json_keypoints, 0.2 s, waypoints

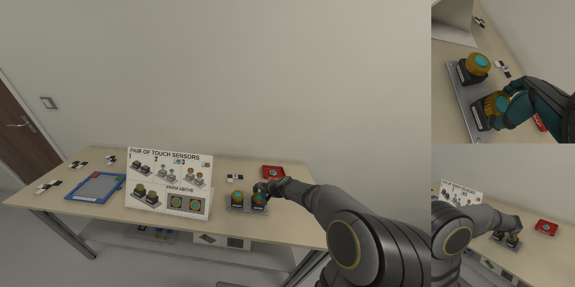R 481 24 73, 0 0 -100, 91 42 0, 47, tips 13 9 104, 18 69 105, 3 69 105. Base. Camera 28 171 660, 83 11 -55, 13 -99 0
{"arm": {"points": [481.3, 23.6, 192.5, 450.9, 9.6, 72.5, 512.0, 37.6, 72.6], "thumb": [12.6, 9.1, 104.4], "index": [17.7, 69.0, 105.0], "middle": [3.3, 68.8, 105.2]}, "base": [0.0, 0.0, 0.000]}

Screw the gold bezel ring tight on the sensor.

{"arm": {"points": [481.3, 23.6, 192.5, 454.7, 24.5, 72.6, 507.2, 23.1, 72.4], "thumb": [14.5, 28.5, 101.6], "index": [16.9, 55.3, 103.2], "middle": [3.1, 61.6, 104.1]}, "base": [-0.8, -0.5, 0.000]}
